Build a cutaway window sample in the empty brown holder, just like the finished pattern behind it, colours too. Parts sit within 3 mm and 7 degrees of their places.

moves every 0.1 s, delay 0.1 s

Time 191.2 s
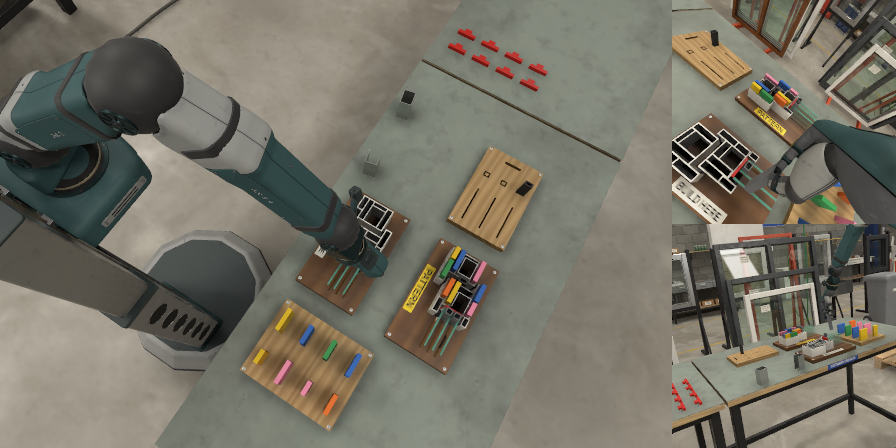C571 R518727310476593526581534452003t516534624i516558625m507545563e453600323

hold
hold
hold
hold
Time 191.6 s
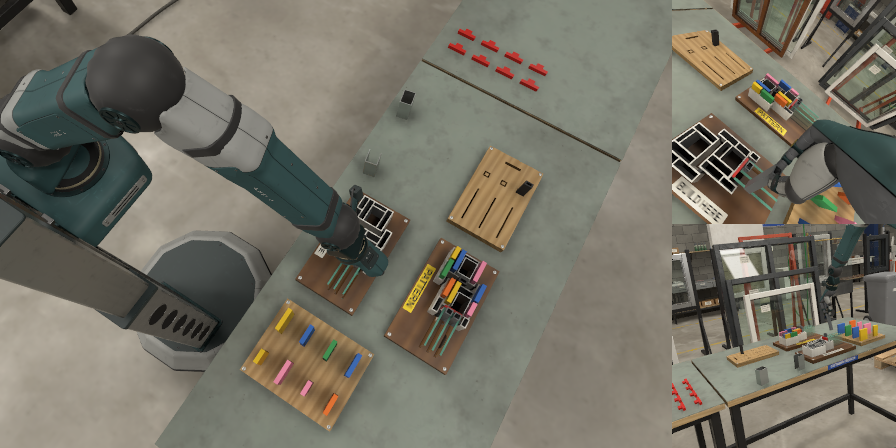C571 R519727310475593526581534452003t516534624i516558625m507545563e453600323

hold
hold
hold
hold
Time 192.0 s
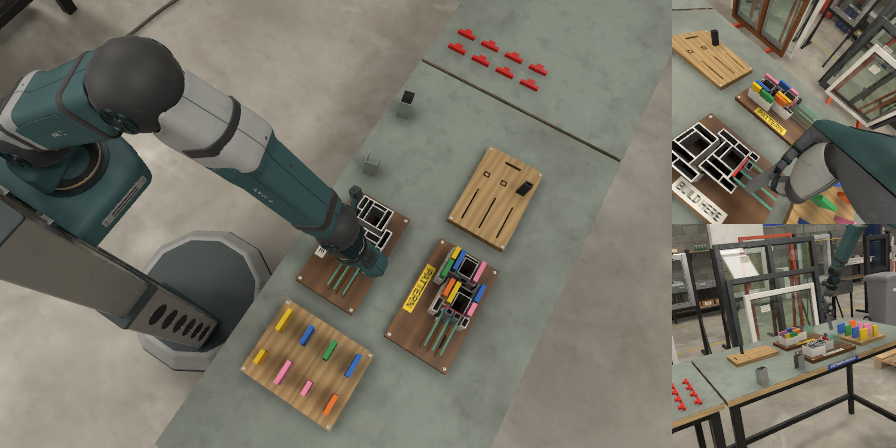C571 R519727311475593526581534452003t516534624i516558625m507545563e453600323

R503504503500499499500
R504508505
R503512503500499499500
R501515501
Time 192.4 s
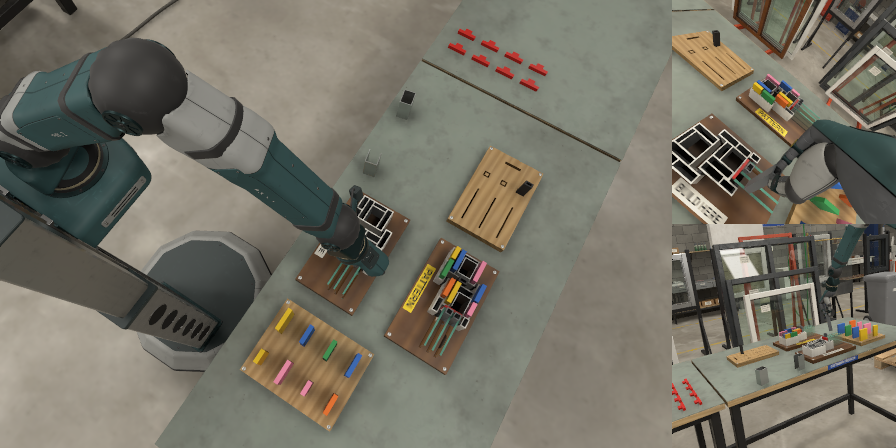C571 R520729312476594525582534453003t516534624i516558625m507545563e454602323

R500515500
R500512500
R500507500
R500503500
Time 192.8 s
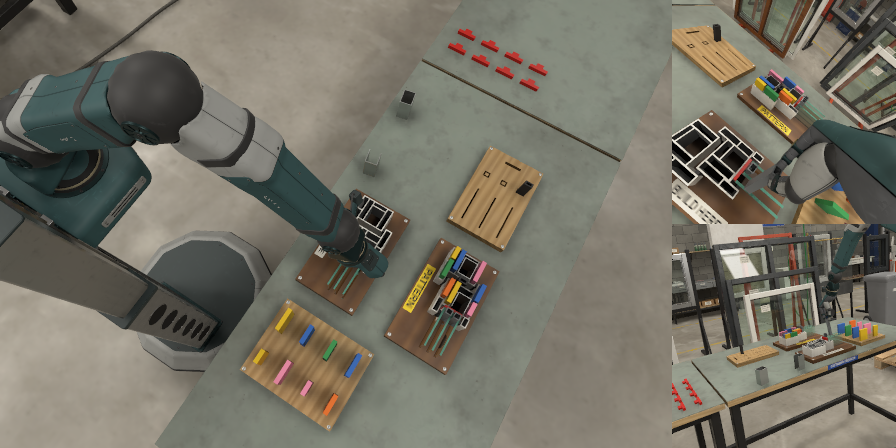C571 R520735312476594525582533453003t516534624i516558625m507545563e456606322

R501501499
R502501499
R502500499
R502500498
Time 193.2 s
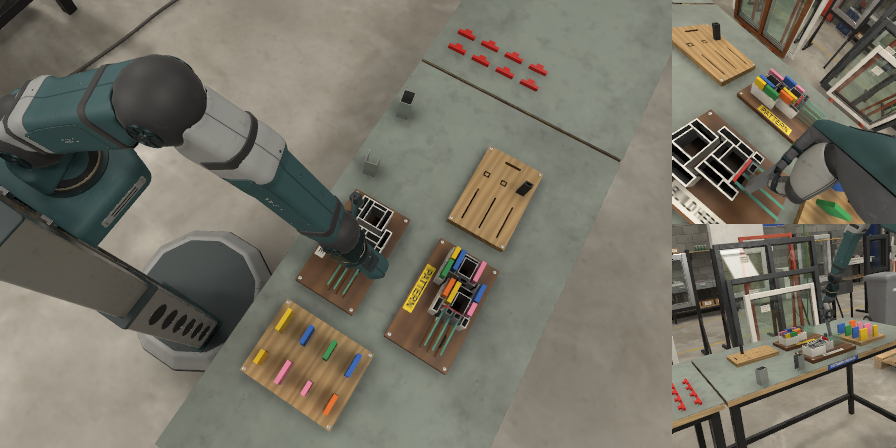C571 R521736312476594525582533453003t516534624i516558625m507545563e457607322

R502500498
R501500499500500499500
R497499500499500495500
R491499502498501490500
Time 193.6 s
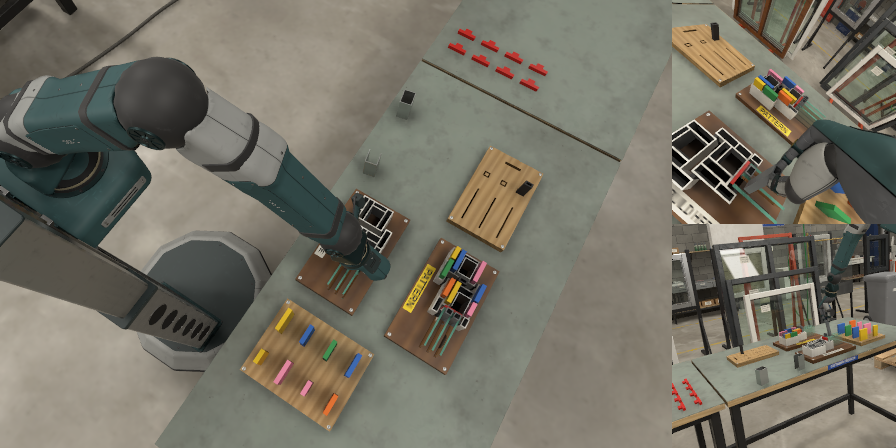C571 R522736311478594525582532453003t516534624i516558625m507545563e457606322

R488499503497501487500
R487500503497501487500
R488501502498502487500
R489503502498502488500
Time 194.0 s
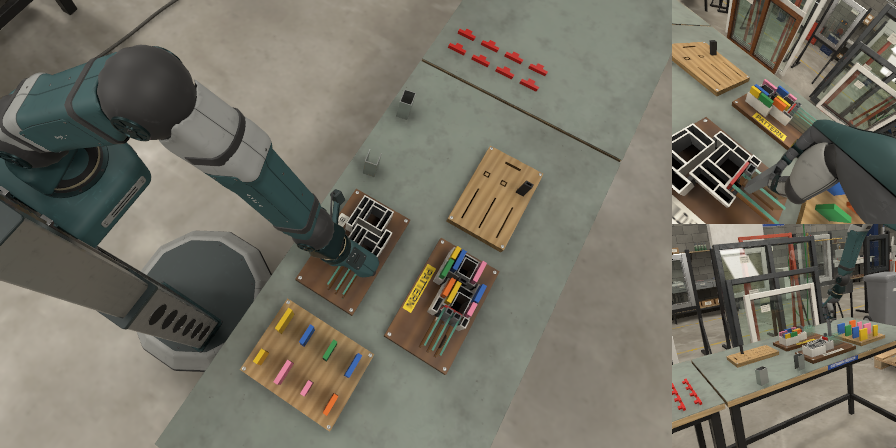C571 R518736312494598521586516451003t516534624i516558625m507545563e454603322

R490503502498502489500
R490504502499502491500
R494503502500501495500
hold
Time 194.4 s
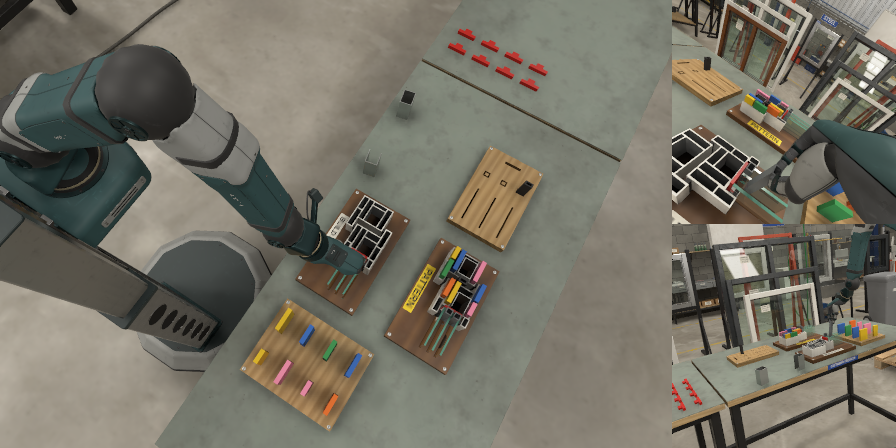C571 R514737312511598518586500448003t516534624i516558625m507545563e454603322

R500500500500500500500
hold
R500501500
R501506502
R502511504
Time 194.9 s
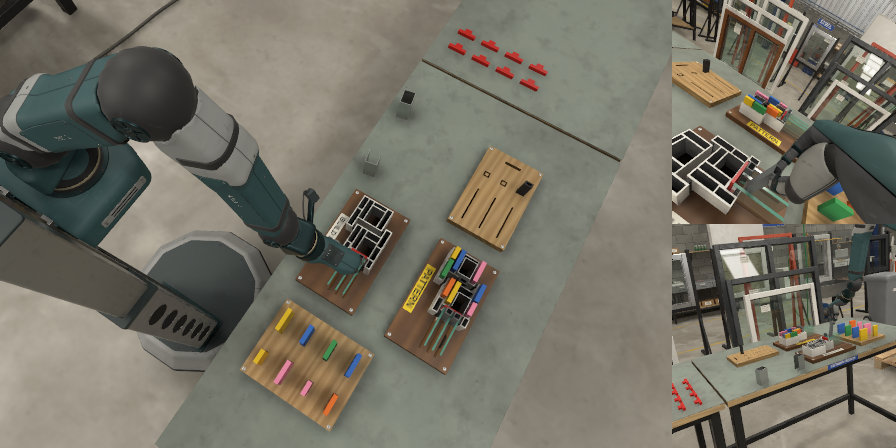C571 R514738313512598518585499448003t516534624i516558625m507545563e455604322

R503513505501500499500
R503514505
R502514504
R501514503
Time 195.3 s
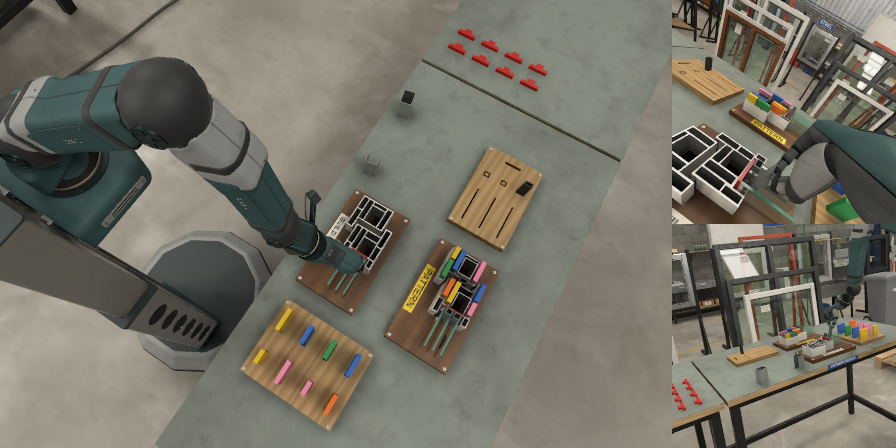C571 R515743315513597519585499448003t516534624i516558625m507545563e458608322

R501513503501500499500
R501512502
R500508501
R500503500500500500500
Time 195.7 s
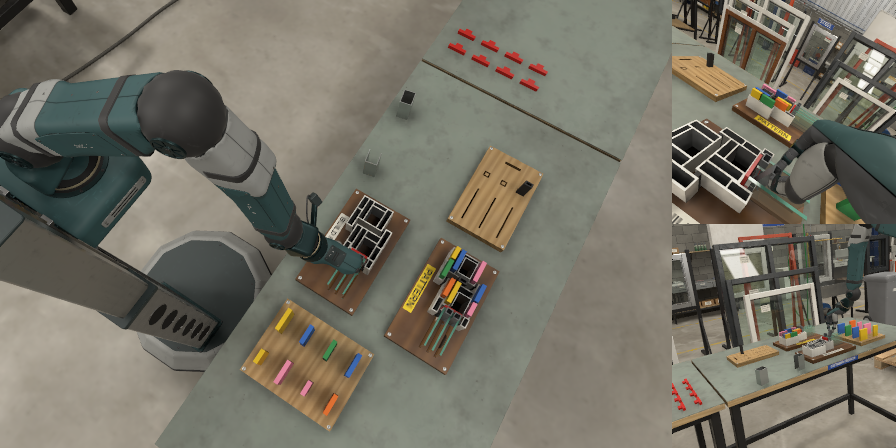C571 R515749316513597520585499448003t516534624i516558625m507545563e461613322

R500501500
R499501499
hold
R499500498
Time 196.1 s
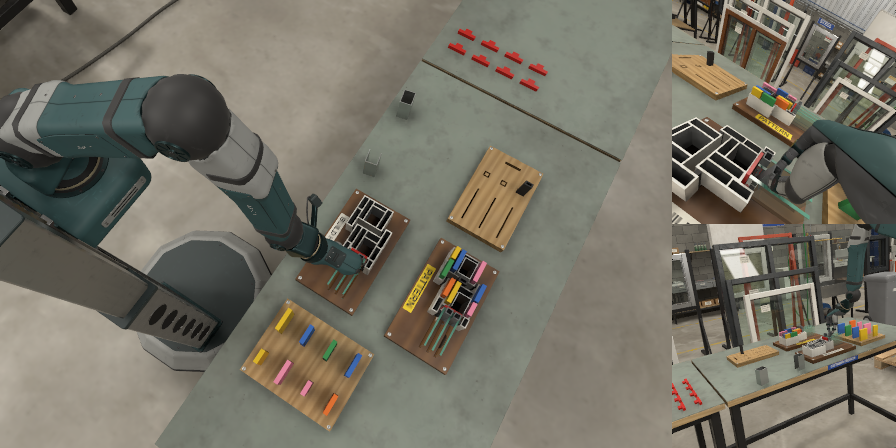C571 R515750316513597520585499448003t516534624i516558625m507545563e462614322

R499500498
R499500498
R499501499
hold
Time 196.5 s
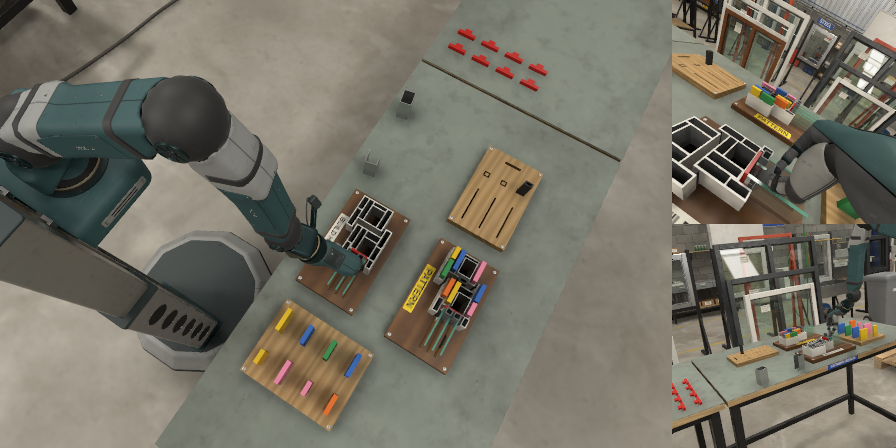C571 R515750315513597520585499448003t516534624i516558625m507545563e462614322

R500502500
R500503501
hold
hold
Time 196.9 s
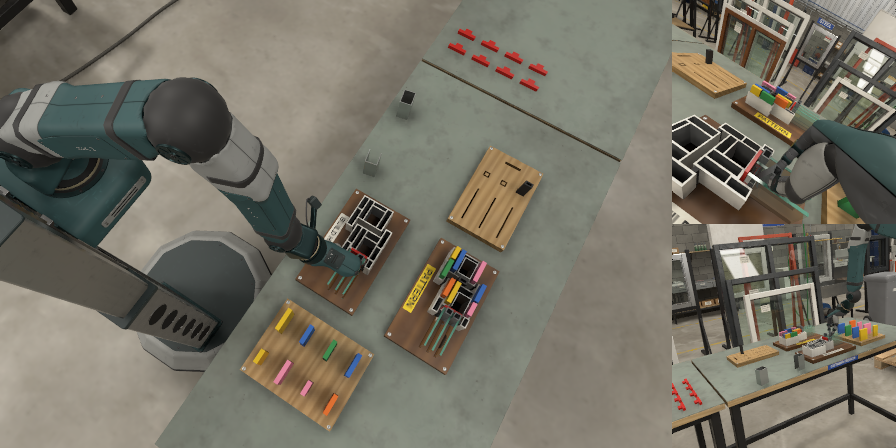C571 R515751315513597520585499448003t516534624i516558625m507545563e462615322

hold
R501500502
R502501503
R503502504
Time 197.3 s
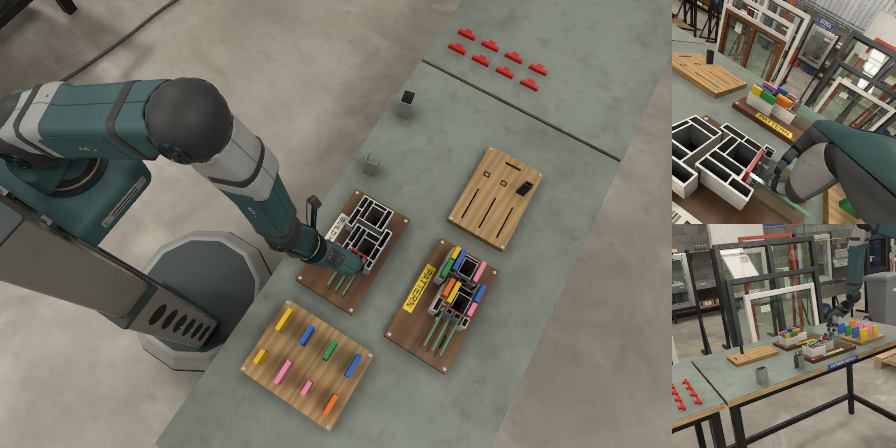C571 R515751316513597520585499448003t516534624i516558625m507545563e462615322

R503502504501500500500
R502502504
R501502503
R501501502500500499500
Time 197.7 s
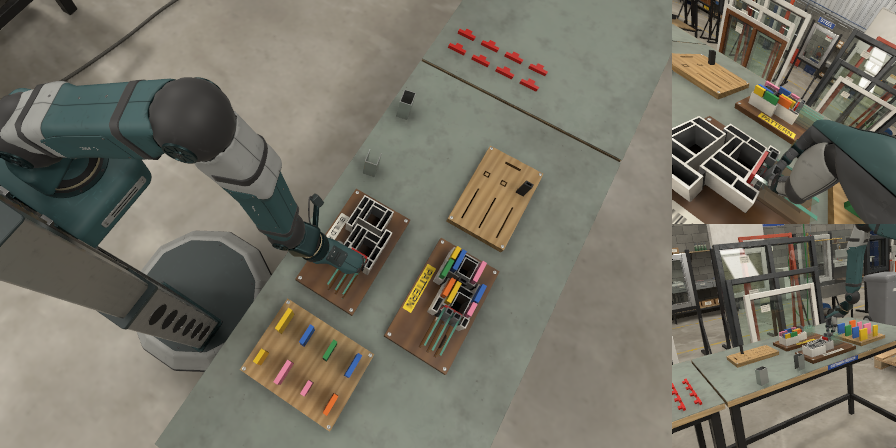C571 R516752317513597521585500448003t516534624i516558625m507545563e463616323

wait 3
Rt500507498i501492497
Rt499500500i500499500
Rt500498500i500502500
Rt500496500i499504500
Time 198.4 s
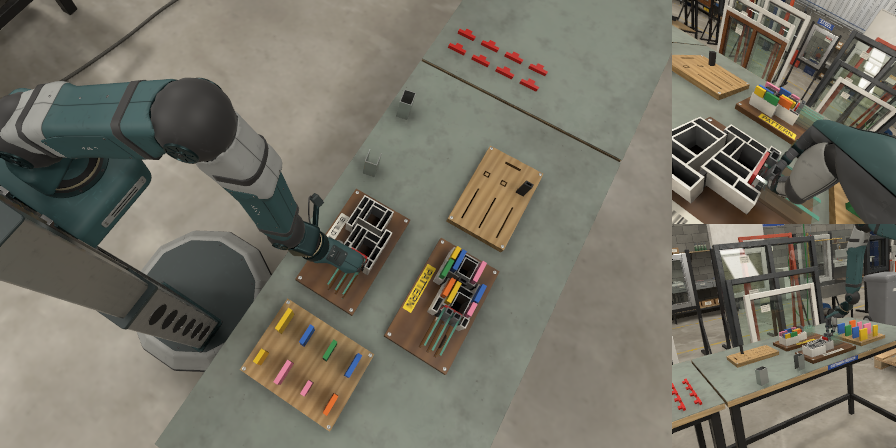C571 R516752317514597521585499448004t515533624i516559625m507545563e463617323

Ri500503500
hold
Ri500503500m500498503
Rm500499503
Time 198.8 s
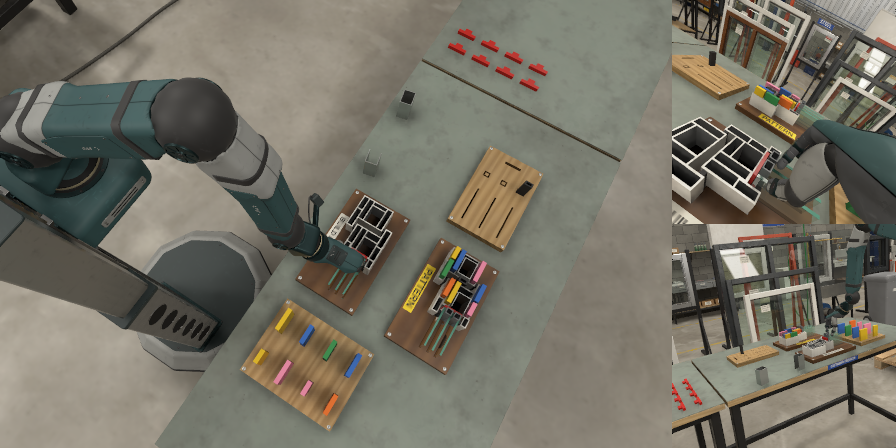C571 R516752318514597521585499448009t515529624i516563626m507545563e463617323

R498500497500500501500m500499507
R494499491499500502500m499501505
R491499490m499500504
R489499493499501501500m500500502
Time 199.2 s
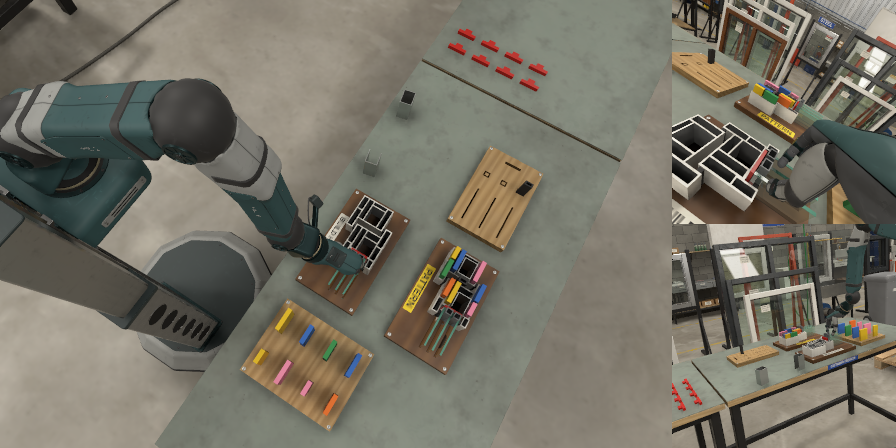C571 R515752316512597520585500448010t515529624i515565625m507544569e463616322

R489500498m500500502
R491500505500500500500m500500502
R495501509501500499500m500500502
R501501509502500499500m500500502
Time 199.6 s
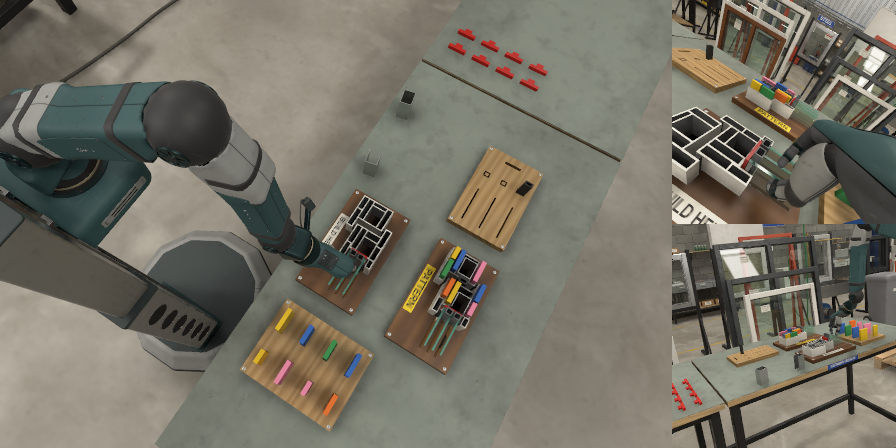C571 R511752315512597520585500447010t515529624i515565625m506544572e462615321

R504500509m500500502
R506500509502500499500
R504500507
R502500504
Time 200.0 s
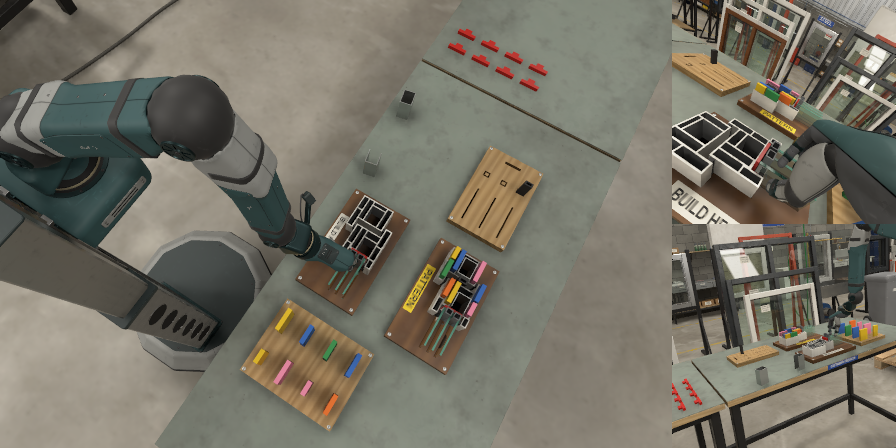C571 R512752319513597522585500447010t515529624i515565625m506543574e463616323

hold
hold
hold
R498498498
R497494496499500500500
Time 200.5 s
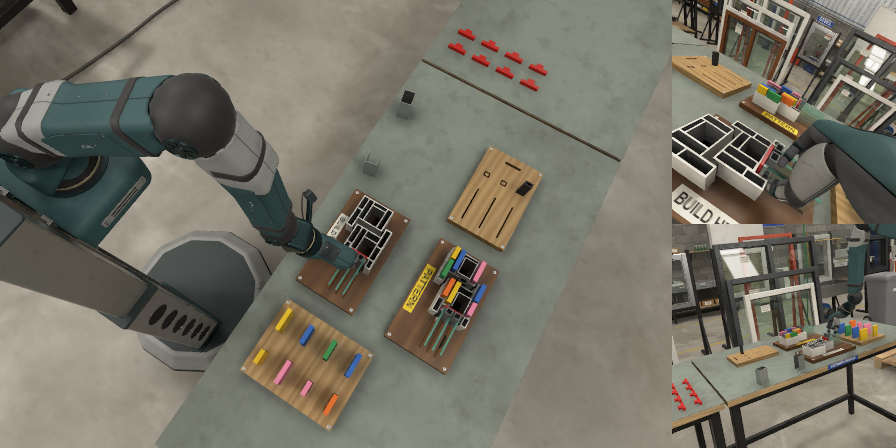C571 R513752320514596523585500447010t515529624i515565625m506543574e463616324

R498484496
R499476494499500501500
R507479484498501502500
R516487473497501502500
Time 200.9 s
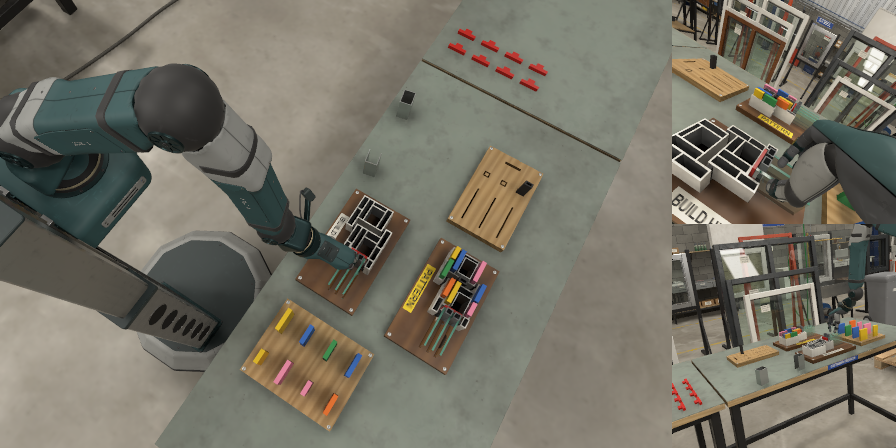C571 R512746318513597521585500447010t515529624i515565625m506543574e460610323

R522494464497502502500
R525498459496502501500
R525500457496501502500
R524501456496501502500
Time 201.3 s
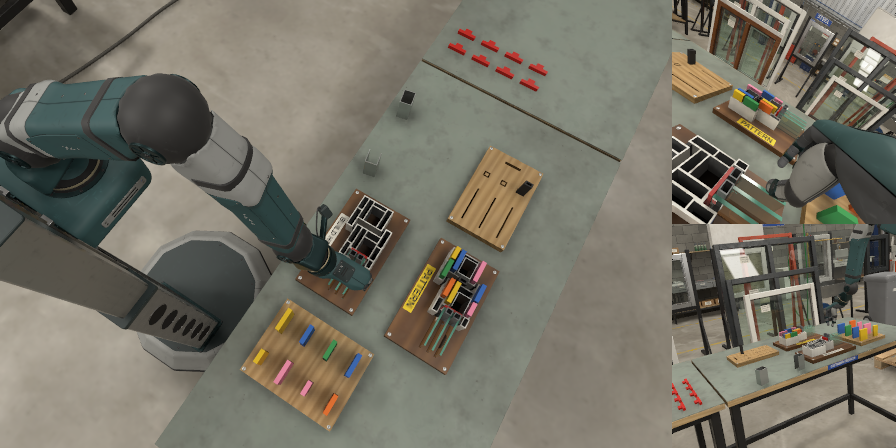C571 R520743303511598517584500445010t515529624i515565625m506543574e458610317

R525500456496500502500
R525500456496500502500
R525500456496500502500
R524501457496499502500
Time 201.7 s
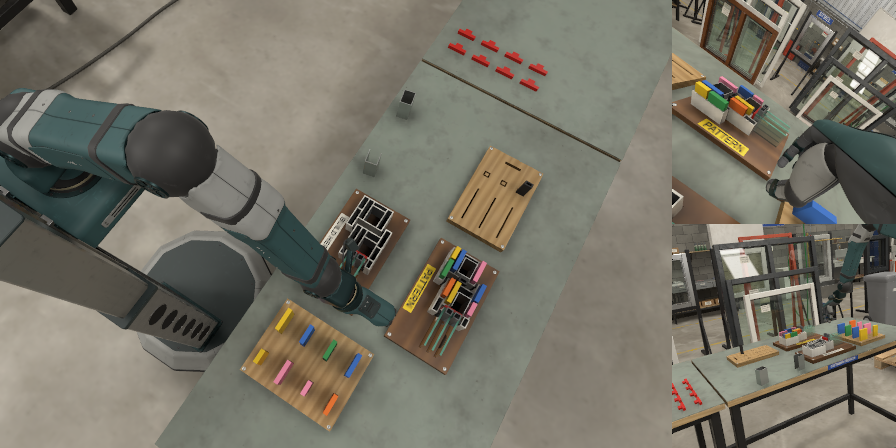C571 R533743282507599511583500445010t515529624i515565625m506543574e459619308

R524501457496499501500
R525500456496499501500
R525500457496499502500
R525501457496499502500
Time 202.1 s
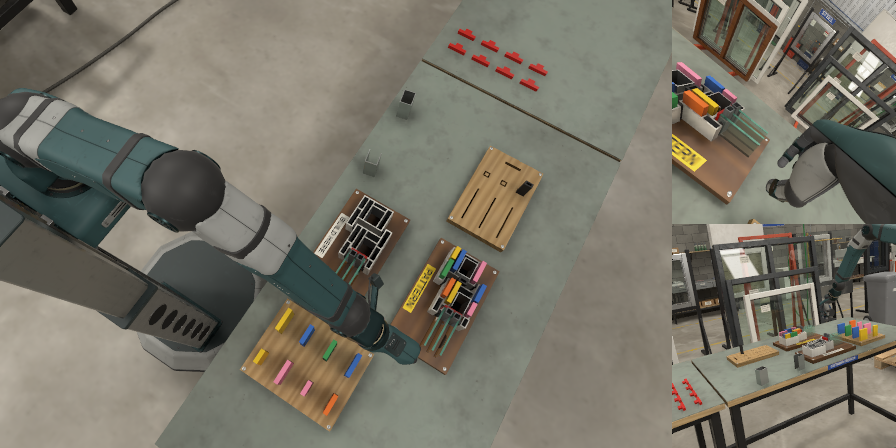C571 R542744265504600506584500446010t515529624i515565625m506543574e460627303

R525501457496498502500
R523501460497498502500
R514500475498499501500
hold
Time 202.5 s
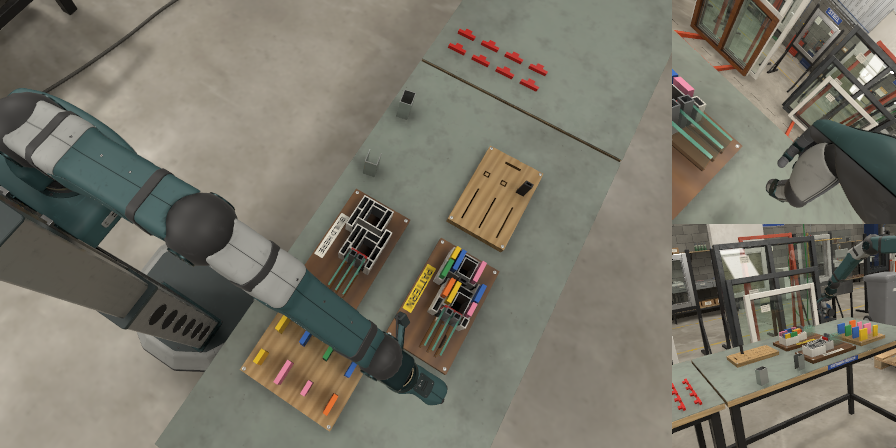C571 R553744247499600501585501448010t515529624i515565625m506543574e461646297

hold
hold
hold
B504500500
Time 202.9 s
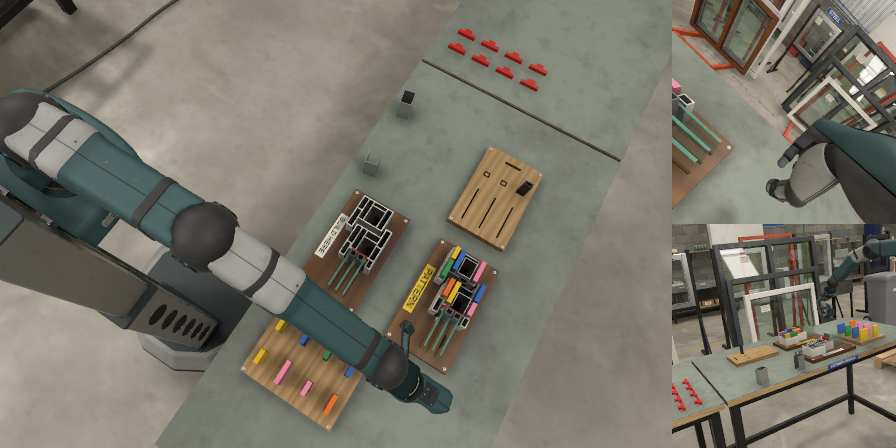C571 R554744245499600500586501448010t515529624i515565625m506543574e461649296

B510500500
B518500499
B526500499
B533500499
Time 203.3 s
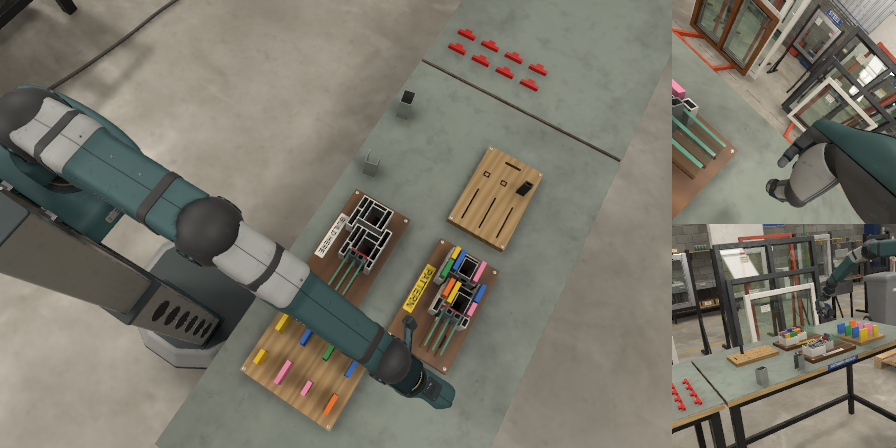C571 R556744248500600501586501448010t515529624i515565625m506543574e463649300

B539500499
B545500499
B550500499
B555500498
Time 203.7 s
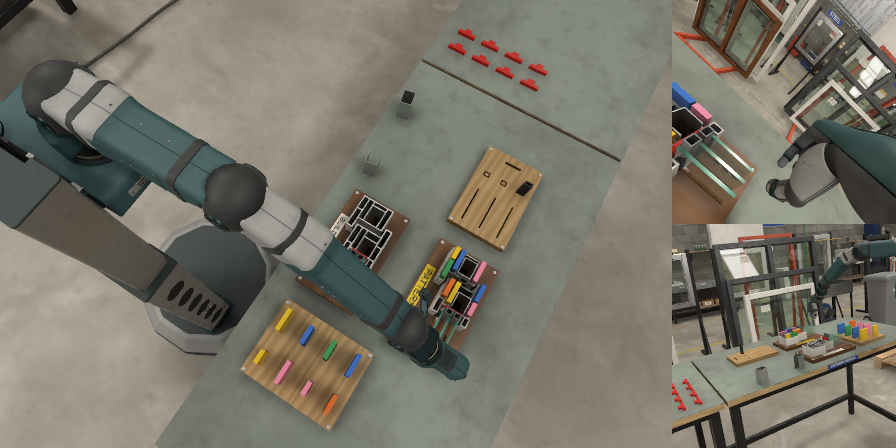C571 R566744264499600500585501448010t515529624i515565625m506543574e475649319

B560500498
B564500498
B567500498
B569500498
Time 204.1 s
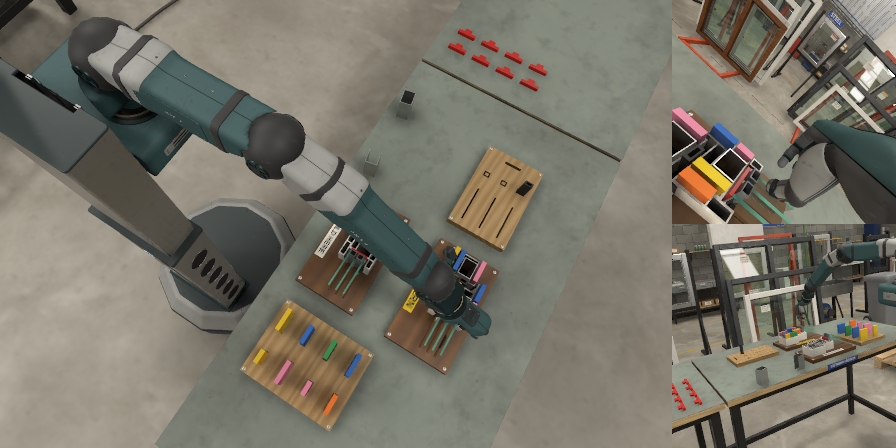C571 R578744283499600500585501448010t515529624i515565625m506543574e485649336

B570500498
B571500498
B571500498
B570500498
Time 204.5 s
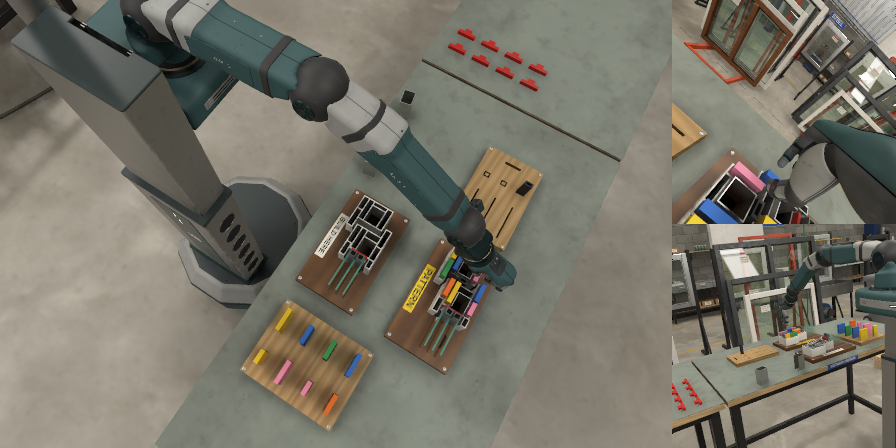C571 R594744309499600500585501447010t515529624i515565625m506543574e502649361

B568500498
B566500499
B562500499
B558500498
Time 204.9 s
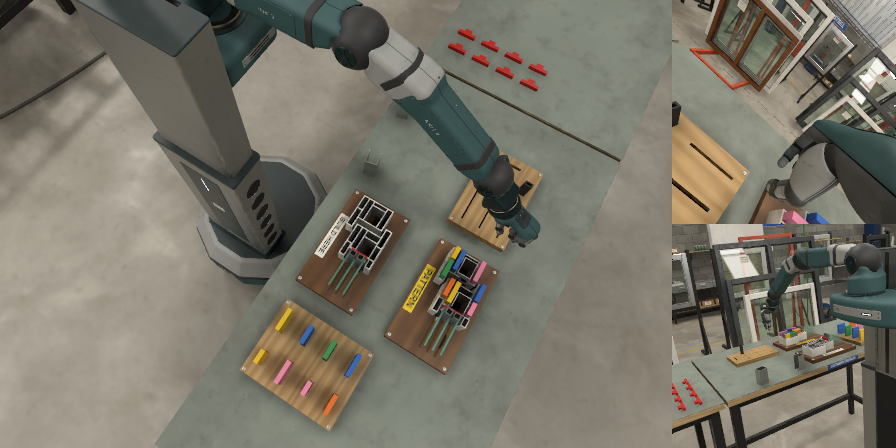C571 R609744333499600500585501447010t515529624i515565625m506543574e518649387

B554500498
B548500499
B542500499
B536500499
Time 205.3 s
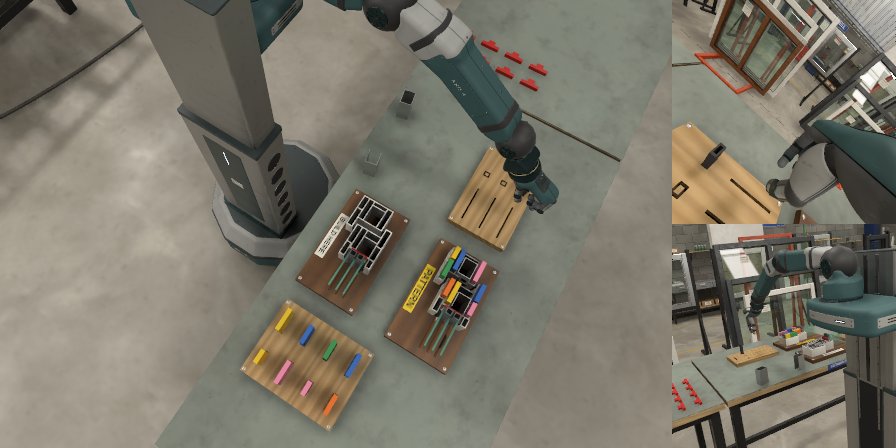C571 R622744353499600500584501446010t515529624i515565625m506543574e530649406

B529500499
B522500500
B515500500
B508500500
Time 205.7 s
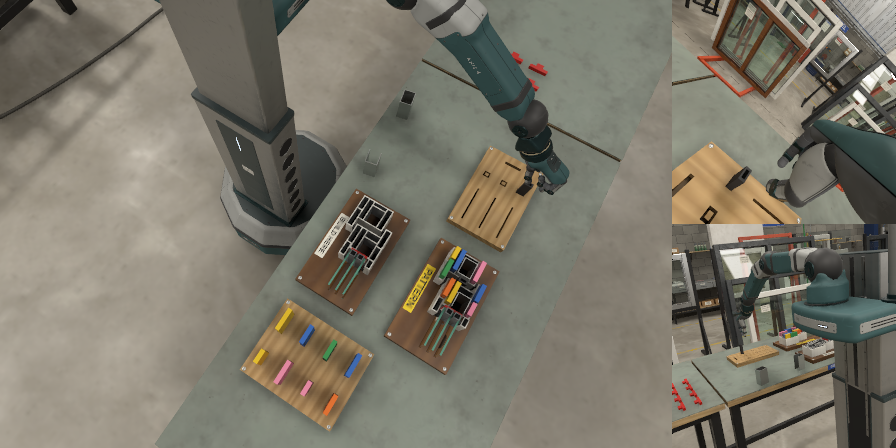C571 R629744364499600500584501446010t515529624i515565625m506543574e538649418

hold
hold
hold
hold
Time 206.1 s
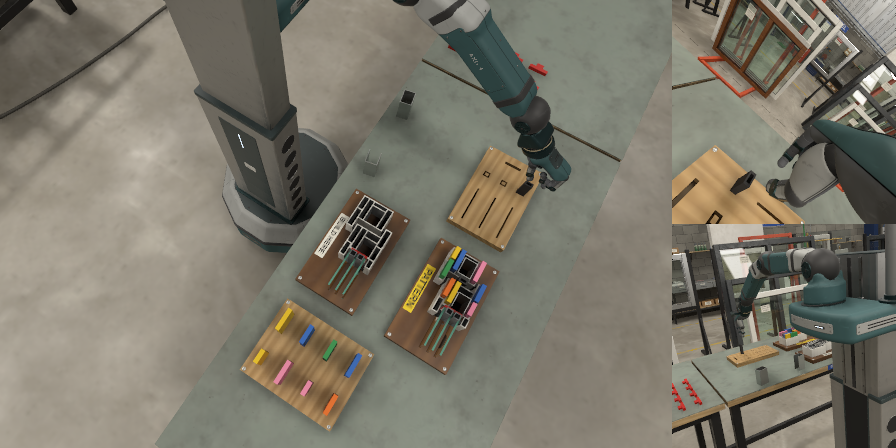C571 R630744365499600500584501446010t515529624i515565625m506543574e539649419

hold
hold
R500502501t500498501i500501500
R501513506t500491501i500508500
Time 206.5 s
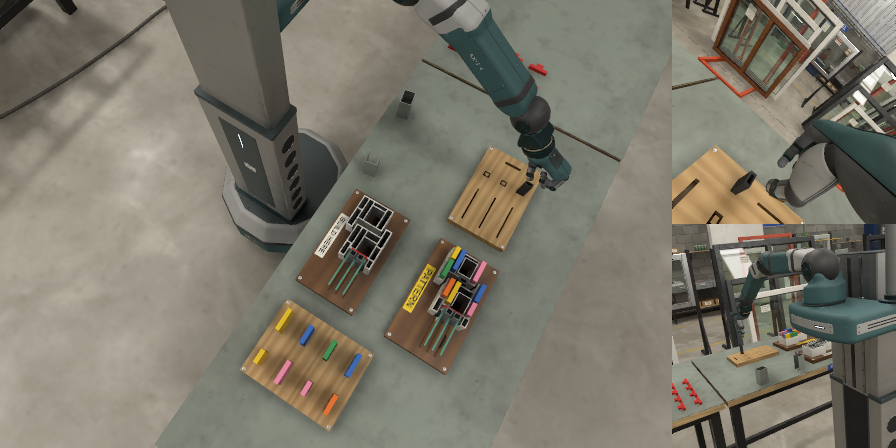C571 R630744365499600500584501446010t515529624i515565625m506543574e539649419

R502524512500499500500t500491500
R502525511
R502521507500499499500
R501517504
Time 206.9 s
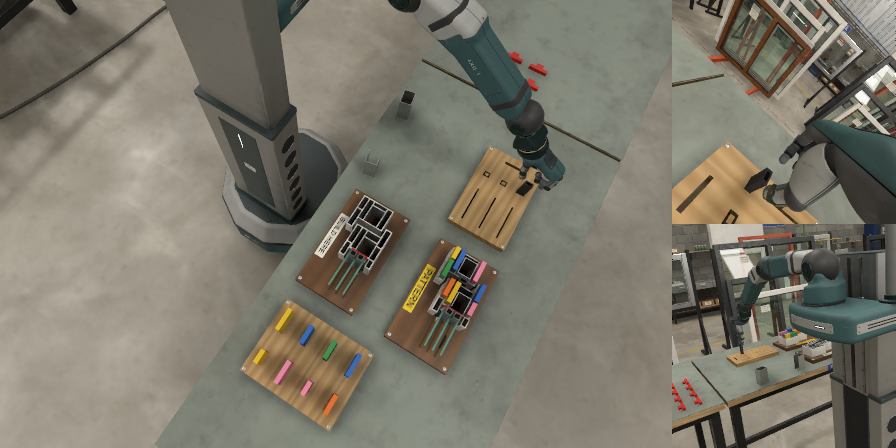C571 R631752369499600501585501447022t515521624i515573625m506543574e539654420

R500514502
R500507501
hold
hold
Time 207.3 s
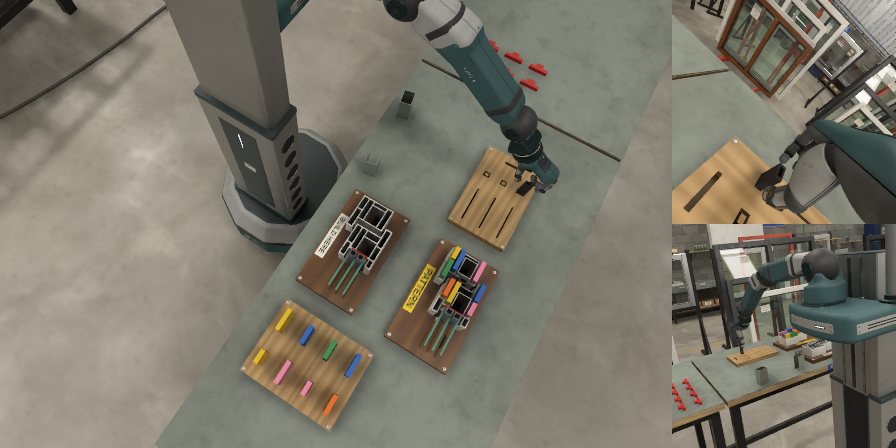C571 R631758370500600501585500447023t515520624i515573625m506543574e540660421

hold
Rt500505500i500495500
hold
Rt500505500i500495500
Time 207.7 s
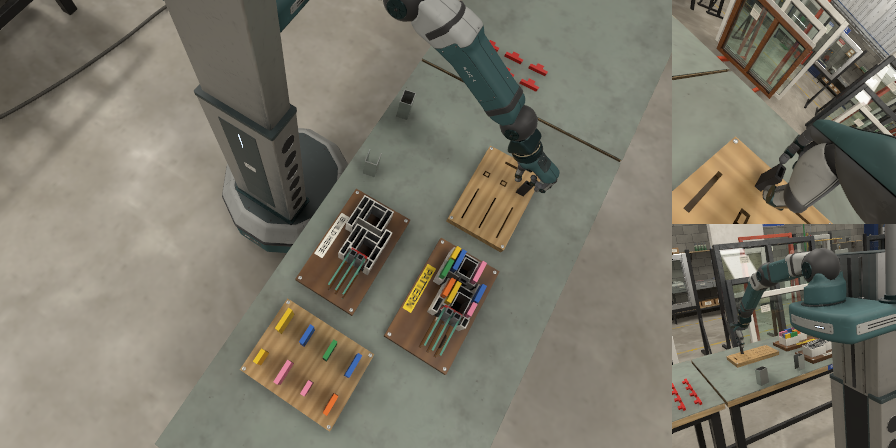C571 R631758370500600501585500447019t515523624i516570626m506543574e540660421

Rt500504500i500495500
Rt500503500i500495500
Rt500503500i500495500
Rt500504500i500494500
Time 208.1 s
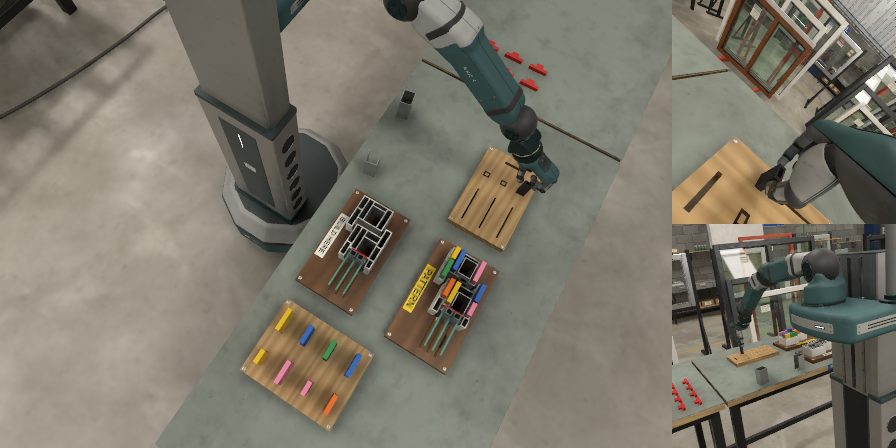C571 R631758370500600501585500447013t515527624i516565626m506543574e540660421

Ri500494500
Rt500499500i500498499
Rt500505499i501494498m500500499
Rt501510497i502490496m500500497
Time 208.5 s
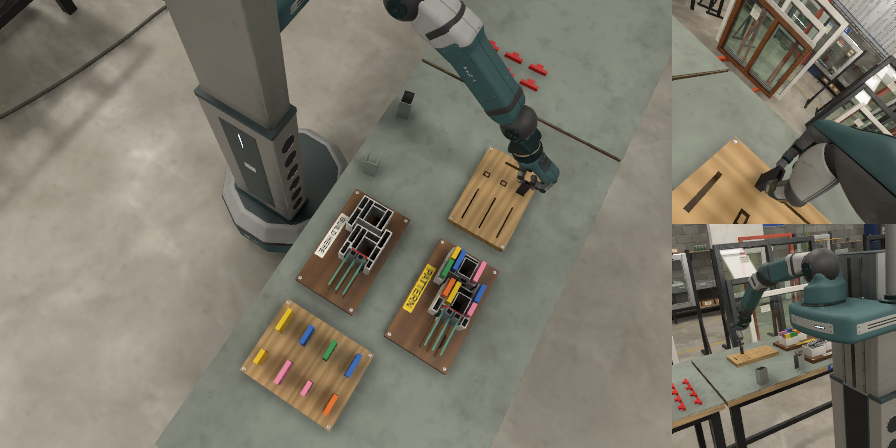C571 R631758370500600501585500447011t515527624i515562626m506543574e540660421

Rt501514496i502488496
R500499500m500500497
R500492500m500500497
R499485500t501513497m500500497
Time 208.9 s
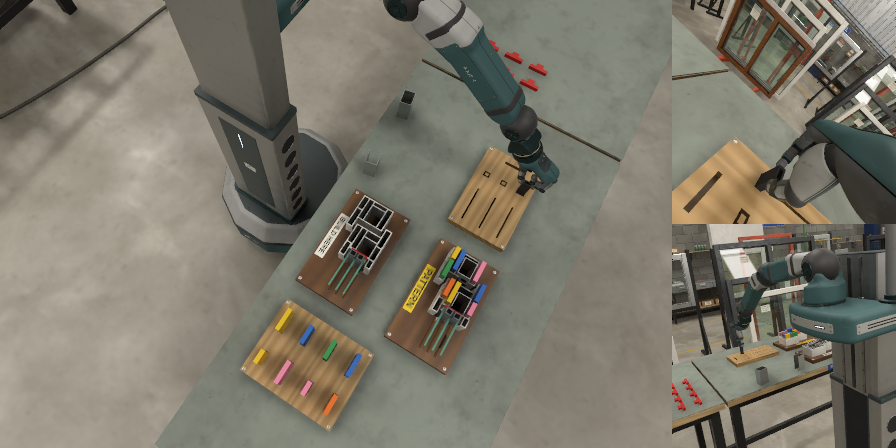C571 R631757370500600501585500447008t515529624i516561625m506544571e540660421

R496481500m500500497
R491480501499500500500
R477485502498499501500m500500497
R461491504497499501500
